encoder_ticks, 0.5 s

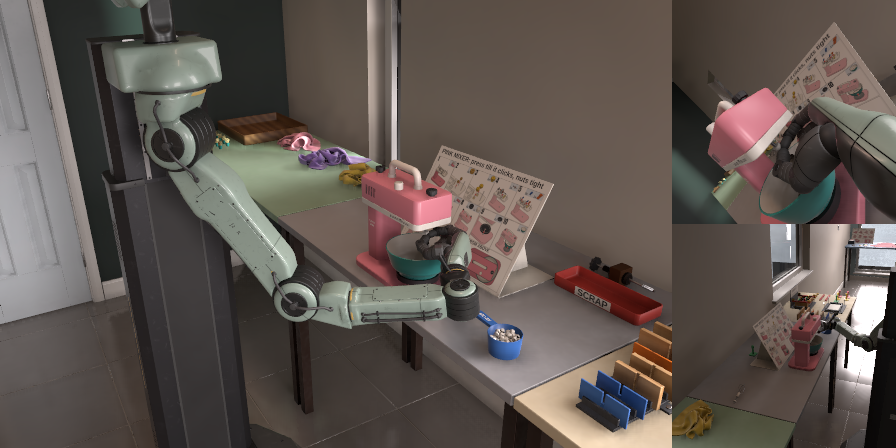R joints -51 28 69 95 -98 -3, 196 532 944, -99 -10 -6, -11 97 20, 0, tips 24 45 129, 26 63 131, 8 54 77, -14 51 68. Torso joints 534. Base. Camera 1275 -300 1549, -81 44 -39, 49 87 -3
1469,2367,2836,3134,930,2012,0,24,45,129,26,63,131,8,54,77,-14,51,68,534,0,0,2048

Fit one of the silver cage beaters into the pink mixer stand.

1447,2383,2864,3058,928,2071,0,24,50,127,27,55,127,8,54,77,-14,52,68,534,0,0,2048
